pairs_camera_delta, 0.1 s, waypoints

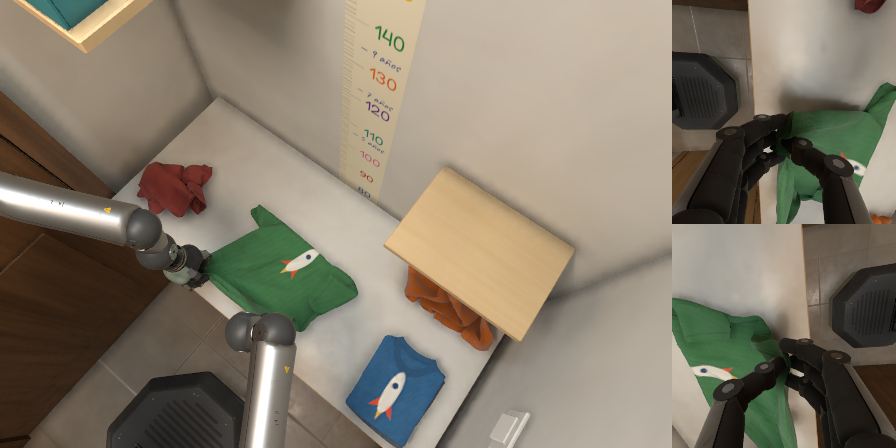R -155 265 1029, 6 27 96, -66 73 -16, 0, tips 0 -6 142, 23 4 144, 0 12 147, -23 4 144. L -342 118 1081, 7 28 96, 64 -75 17, 1, tips 0 5 143, 23 -5 144, 0 -13 147, -23 -4 144. Base. Camera 1176, 1 -35 -94

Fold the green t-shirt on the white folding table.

R: position x=+2 y=-2 z=-14 rotation rx=-2.2 ry=-1.3 rz=+2.4 grip=-1 thumb thumb_x=+0 thumb_y=+7 thumb_z=-3 index index_x=+0 index_y=+0 index_z=+0 middle middle_x=+0 middle_y=-8 middle_z=-3 ring ring_x=+0 ring_y=-1 ring_z=+0 | L: position x=-3 y=-3 z=-14 rotation rx=-2.1 ry=-1.5 rz=+1.4 grip=-1 thumb thumb_x=+0 thumb_y=-7 thumb_z=-3 index index_x=+0 index_y=+2 index_z=+0 middle middle_x=+0 middle_y=+9 middle_z=-3 ring ring_x=+0 ring_y=+1 ring_z=+0 | base forward=+0 left=+0 turn_left=+0.0
